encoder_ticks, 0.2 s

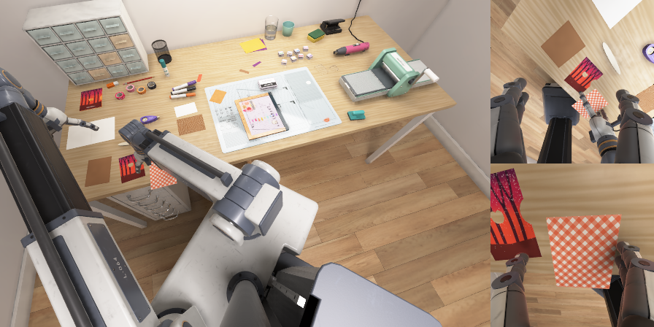R joints 6 79 24 4 -75 129, 500 -196 27, 7 7 -100, -71 -70 -10, 126, tips 0 -75 146, 12 72 147, -12 72 147. L joints -24 100 259 0 -100 114, 663 -100 226, 0 0 -100, 0 -100 0, 126, tips 0 75 145, 12 -74 147, -12 -74 147. Torso joints 599. Camera -8 -56 799, 21 -39 -90, -88 -48 0
2111,2942,24,2099,1193,3514,126,0,-75,146,12,72,147,-12,72,147,1777,3180,259,2048,915,3343,126,0,75,145,12,-74,147,-12,-74,147,599

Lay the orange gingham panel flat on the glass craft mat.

2102,2942,23,2095,1192,3515,124,0,-72,146,12,70,147,-12,70,147,1777,3180,259,2048,915,3343,126,0,75,145,12,-74,147,-12,-74,147,599
